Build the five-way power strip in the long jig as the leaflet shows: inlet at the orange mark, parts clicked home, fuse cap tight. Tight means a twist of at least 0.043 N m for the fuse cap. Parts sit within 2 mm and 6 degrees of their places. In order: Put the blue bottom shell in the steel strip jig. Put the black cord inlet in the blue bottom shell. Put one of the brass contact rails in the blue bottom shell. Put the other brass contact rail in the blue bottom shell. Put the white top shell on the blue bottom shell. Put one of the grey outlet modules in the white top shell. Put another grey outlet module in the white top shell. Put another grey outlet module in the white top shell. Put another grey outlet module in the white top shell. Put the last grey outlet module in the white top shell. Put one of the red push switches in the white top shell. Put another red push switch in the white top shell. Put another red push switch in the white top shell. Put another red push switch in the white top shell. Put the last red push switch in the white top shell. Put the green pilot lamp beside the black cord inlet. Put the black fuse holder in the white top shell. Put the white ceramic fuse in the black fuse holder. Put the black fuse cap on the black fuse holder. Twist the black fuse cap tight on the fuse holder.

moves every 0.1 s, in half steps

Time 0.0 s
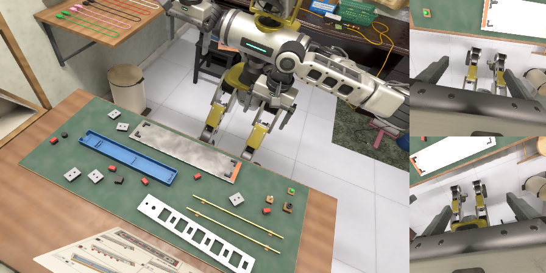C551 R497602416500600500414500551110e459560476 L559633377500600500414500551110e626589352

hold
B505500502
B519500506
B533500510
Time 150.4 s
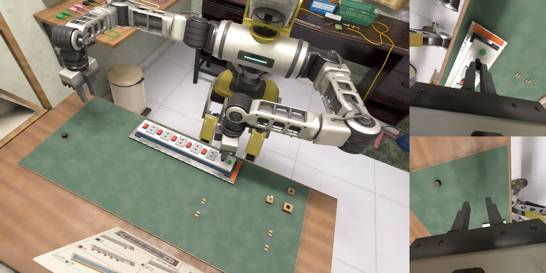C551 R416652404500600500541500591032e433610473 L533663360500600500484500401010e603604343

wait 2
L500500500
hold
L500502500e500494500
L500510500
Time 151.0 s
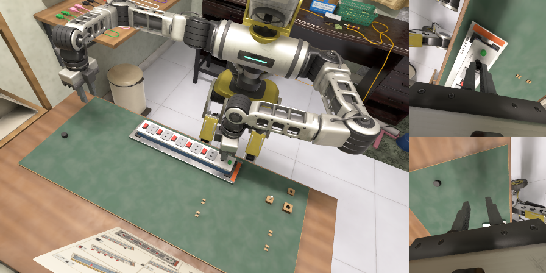C551 R416652404500600500541500591032e433610473 L533664360500600500485500401010e603604343

L500518500
L500522500
L500520500
L500518500
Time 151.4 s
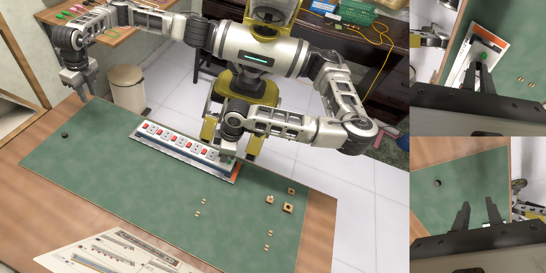C551 R416652404500600500541500591032e433609473 L533668360500600500484500401010e603606343

L500516500
L500520500
L500522500
L500522500
L500520500
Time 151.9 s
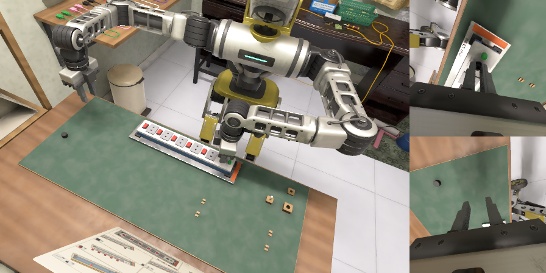C551 R416652404500600500541500591032e433609473 L533668360500600499484499401010e602606343

L500514500
L500506500
L500504500
L500502500
L500500500
L500498500
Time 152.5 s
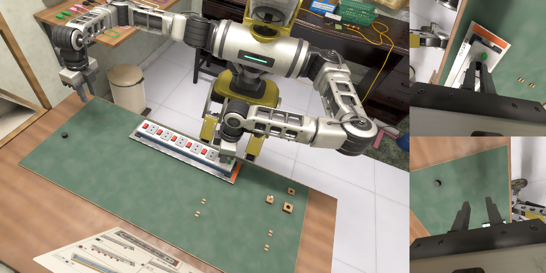C551 R416652404500600500541500591032e433609473 L533668360500600500485500401010e603606343

L500496500
hold
L500496500
hold
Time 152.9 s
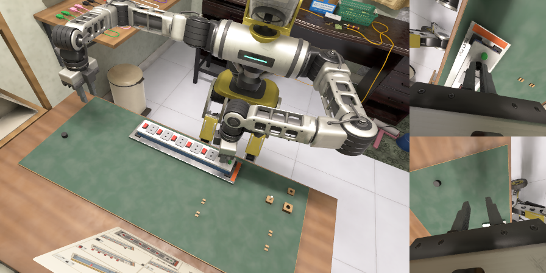C551 R416652404500600500541500591032e433609473 L533668360500600500485500401010e602606343

hold
hold
L500502500
L500506500500502500516
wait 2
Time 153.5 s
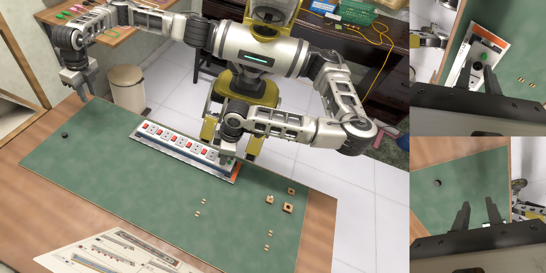C551 R416652404500600500541500591032e433609473 L533668360500600500484500401026e602606343

hold
L502498500
L507482495
L517466486500502500500
L543474466500508500500
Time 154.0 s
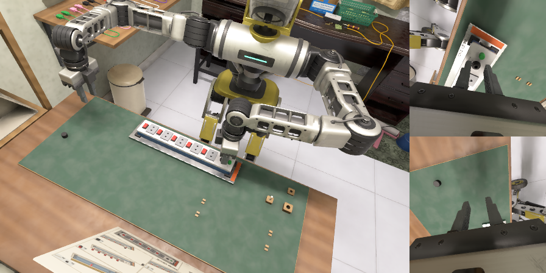C551 R416652404500600500541500591032e433609473 L534665359500600500483500401026e605604343

L569490448500514500496
L580500439500514500500
L582500437500514500500
L582500437500516498500
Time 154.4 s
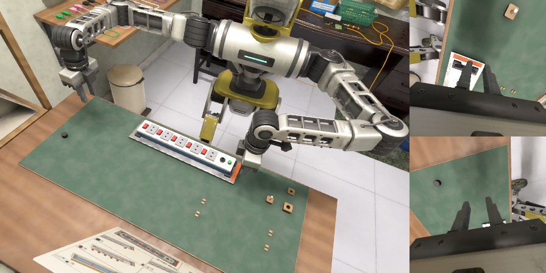C551 R416652404500600500541500591032e433609473 L551663346499600500473500404022e623604344

L580502439500516498500
L576506441500514500500
L569510446500512500500
L550520462500510498500
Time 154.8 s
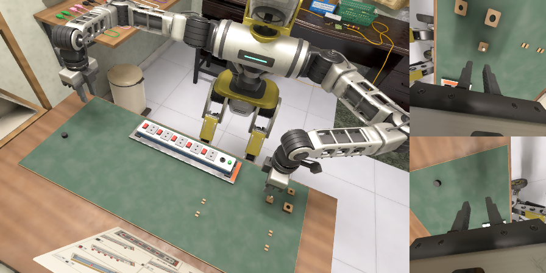C551 R416652404500600500541500591032e433609473 L566664335499600500464500407022e638606348

L528528478500508498500
L513520489
hold
hold
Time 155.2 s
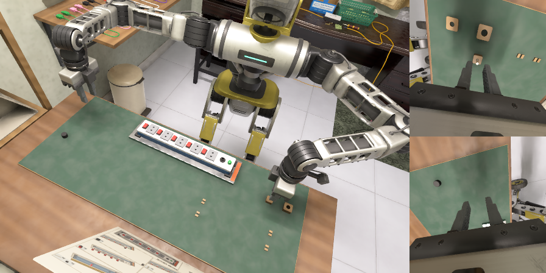C551 R416652404500600500541500591032e433609473 L571668330500600500459500409022e641608349

hold
hold
hold
L498500500
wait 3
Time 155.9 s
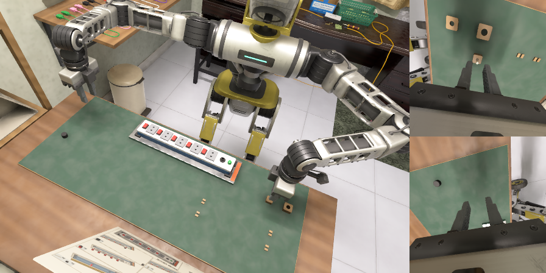C551 R416652404500600500541500591032e433609473 L571668330500600500459500409022e640608349

L500514502e498496500
L500528502e502502500
L500522502e502508500
L500508500
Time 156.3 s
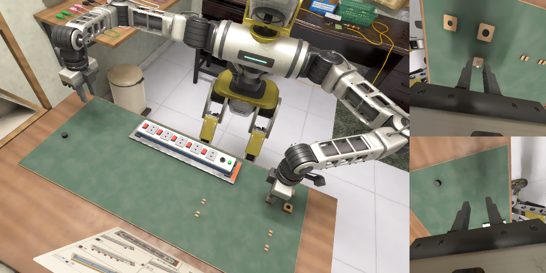C551 R416652404500600500541500591032e433610473 L571672331500600500459500409022e640608349

hold
hold
L500500500500500500484
hold
hold
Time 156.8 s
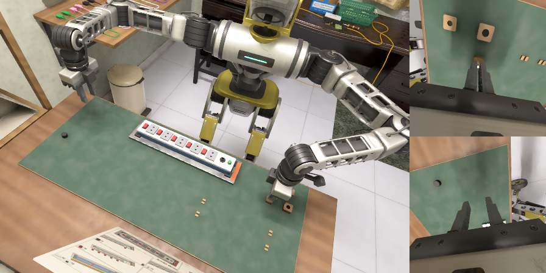C551 R416652404500600500541500591032e433610473 L571672330500600500459500409005e640608349

hold
L500496500
L498470500
L493444505
L472432524
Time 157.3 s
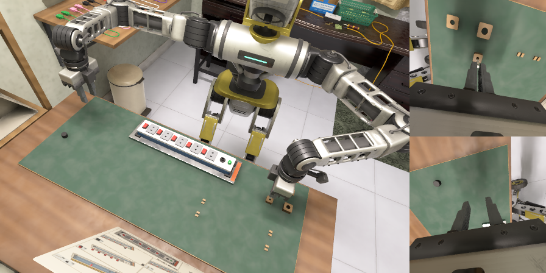C551 R416652404500600500541500591032e433610473 L571666331500600500459500409005e640606349

L446434541
L427452554
L416474563
L411488568
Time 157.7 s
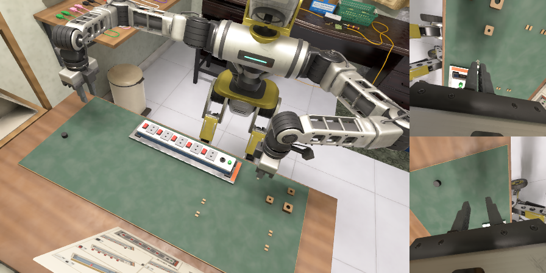C551 R416652404500600500541500591032e433610473 L556656342500600500459500409005e628601345

L412496566e415486486
L416500565e410484494
L422504561e414494498
L442514545
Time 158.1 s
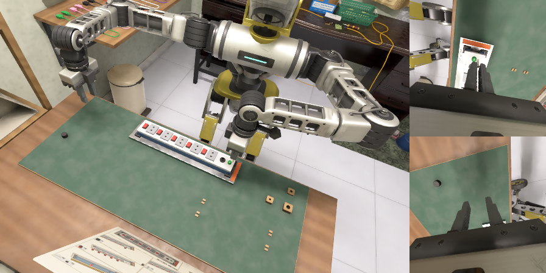C551 R416653404500600500541500591032e433610473 L537655356501600500460500409005e608598343

L465524527
L485520511
hold
hold
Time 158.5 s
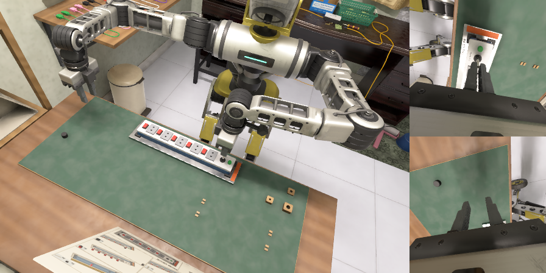C551 R416652404500600500541500591032e433610473 L533659360501600500460500409005e602600343

L500500500
hold
L500504500
L500508500
L500510500
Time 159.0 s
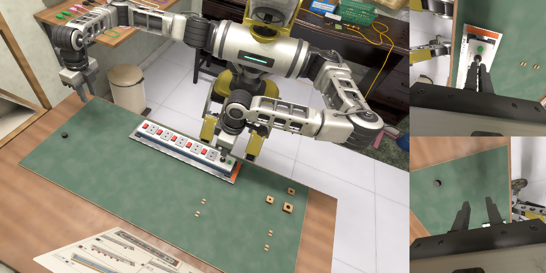C551 R416652404500600500541500591032e433610473 L532660360500600500459500409005e603601343

L500510500
L500508500
hold
hold
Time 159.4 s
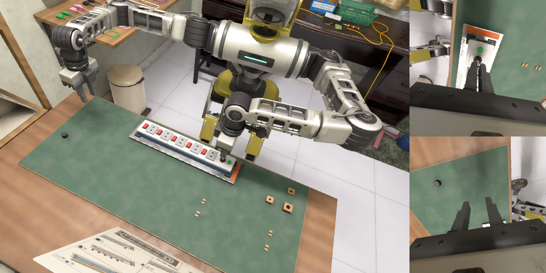C551 R416652404500600500541500591032e433610473 L532661360500600500459500409005e602602343

hold
L500506500
L500514500
L500518500
L500516500
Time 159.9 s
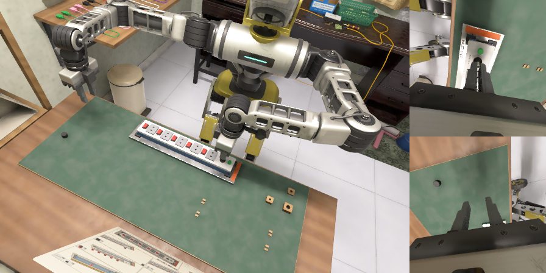C551 R416652404500600500541500591032e433610473 L532664360500600500459500409005e602603343

L500516500
L500516500
L500510500
hold
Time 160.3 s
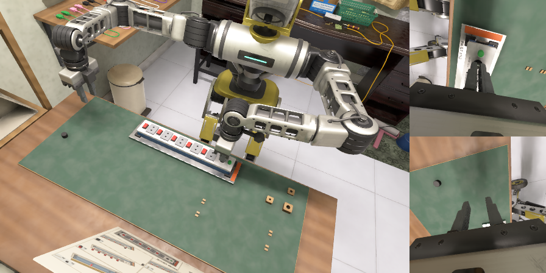C551 R416652404500600500541500591032e433610473 L532667360500600500459500409005e602604343

hold
R485488485500482500503 L500500500500502500513
R467480465500460500500
R449492443500444500500
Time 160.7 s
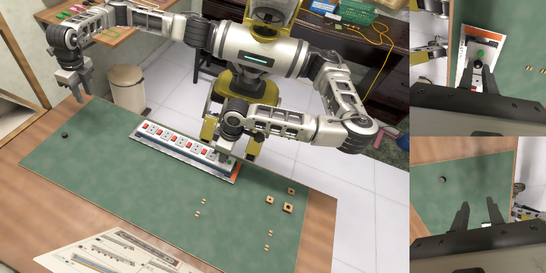C551 R412650401500600500528500596035e432608469 L532667360500600500459500409018e602604343

R436514430500434500500
R434538428500430500500e492474411
R442558434500430500500e498484415 L500496500
R456570452498434502500e500498434 L502474498
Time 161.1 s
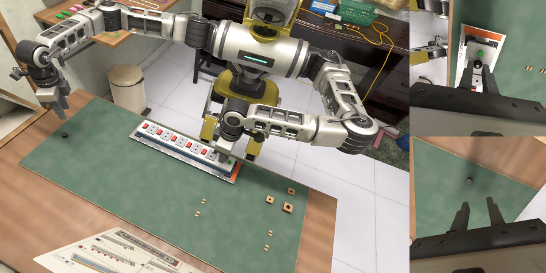C551 R400655387501600500483500599035e430603450 L532667360500600500459500409018e602604343

R472578471500440502500 L511450495
R485568487500452502500 L532438481
R495552493498466502500 L553438467
R498526498498482500500 L570452458
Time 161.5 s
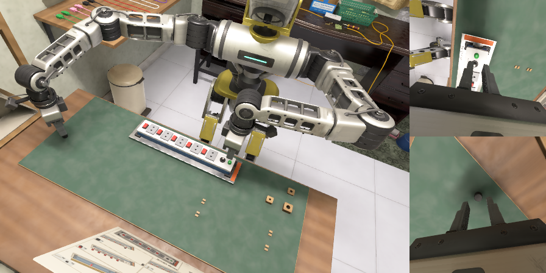C551 R395671382500600501445500584035e430606443 L537656357500600500459500409018e610598343

L579468451
R500500500 L585482447500500500500
L587490448
L587496448
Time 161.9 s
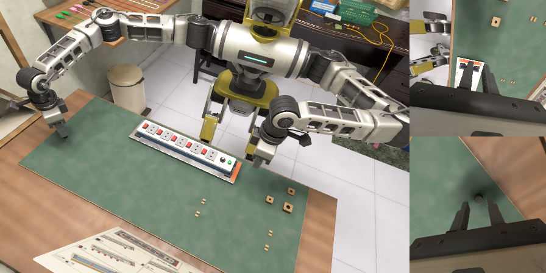C551 R395673381500600500441500581035e430606443 L557649345499600500459500409018e630598346

L585500447e578502527
L581502449
L574502455
L555512467
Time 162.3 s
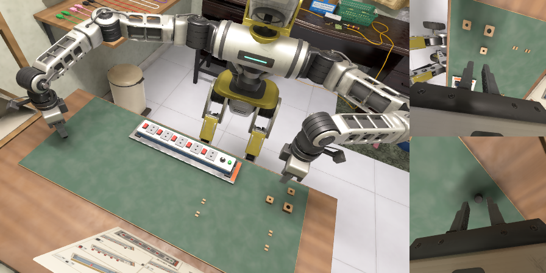C551 R395673381500600500441500581035e430606443 L575649334499600500459500409018e645600352

L534520477
L517516488
hold
hold
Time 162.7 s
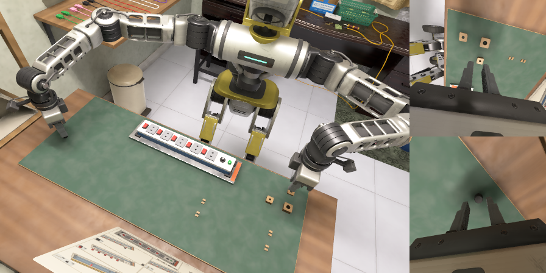C551 R395673381500600500441500581035e430606443 L580652331500600500459500409018e648602354

hold
R500518502
R498532502
R498526502
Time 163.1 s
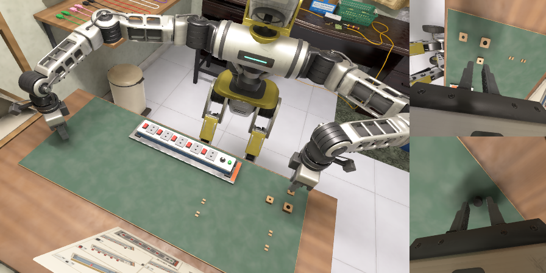C551 R394677382500600500442500581035e430607443 L580652331500600500459500409018e648602354

hold
hold
R500500498500500502480
hold
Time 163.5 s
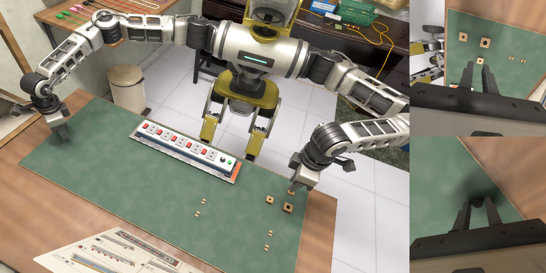C551 R394677382499600500441500581017e430608443 L580652331500600500459500409018e648601354

R500500500
hold
R500494500
R504472500500494500496
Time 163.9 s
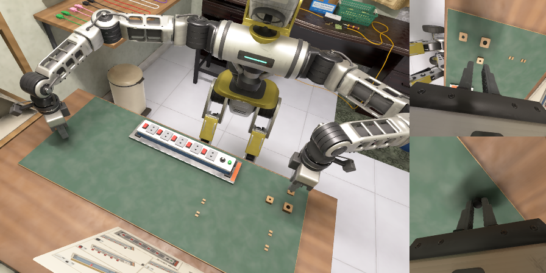C551 R395676382500600500441500581018e430607443 L580652331500600500459500409018e648601353

R514448499500486500500
R539434493500476498500
R565434490502470498500
R585450488502468500500
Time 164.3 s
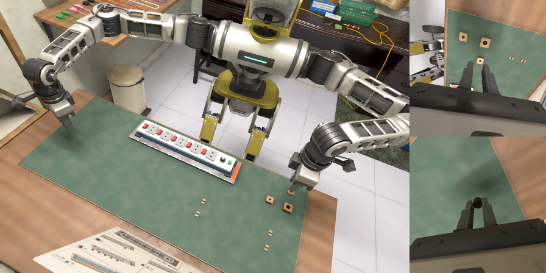C551 R405663380500600500427500568018e430604447 L580652331500600500459500409018e648601353

R598468485500468500500e501488516
R602482485500468498500e501486508
R604490485500468498500e500492496
R606496483500468498500
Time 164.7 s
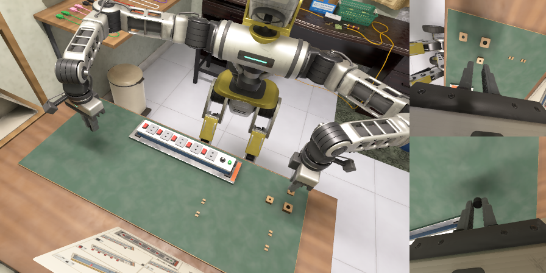C551 R427659377499600500412500548018e430602449 L580652331500600500459500409018e648601353

R606500483500468498500
R606502483500468498500
R606502483500468500500
R606500483500468500500
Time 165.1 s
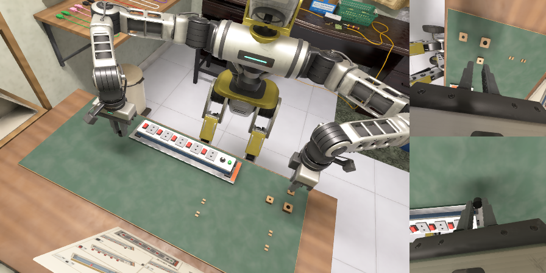C551 R448659373499600500404499528018e431601443 L580652331500600500459500409018e648601353

R606500483500468498500e511482449
R604500483500470498500
R604500483500468500500
R606500485500468498500
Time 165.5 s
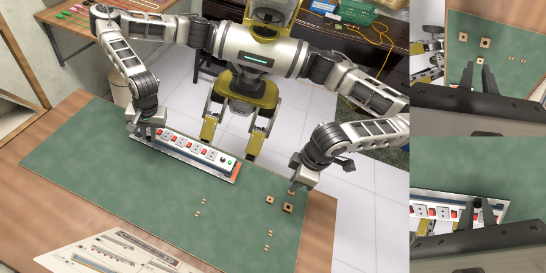C551 R474659369499600500400499501018e434598431 L580652331500600500459500409018e648602353

R604500483500468498500
R604500483500468500500e537482423
R604500483500468500500e543482422
R604500483500468498500e549486424
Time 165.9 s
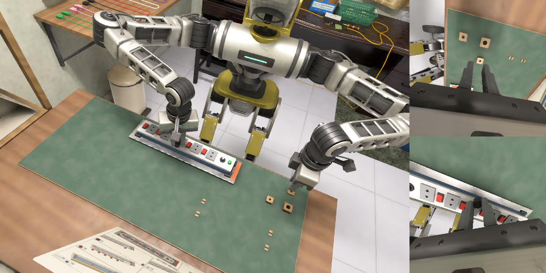C551 R497659366499600500403499477018e441594414 L580652331500600500459500409018e648601353

R604500483500468498500
R604500483500468500500
R604500483500468500500
R600500485498470498500
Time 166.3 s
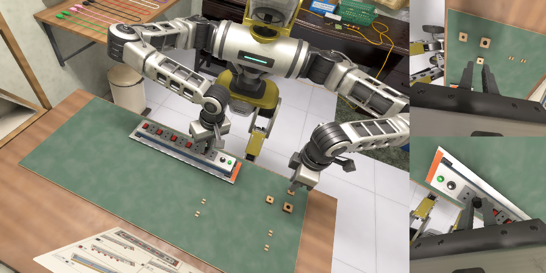C551 R520659362499600500411500454018e456593397 L580652331500600500459500409018e648601353

R592502486498472498500
R565514490500478500500
R539524493500486500500
R516520497
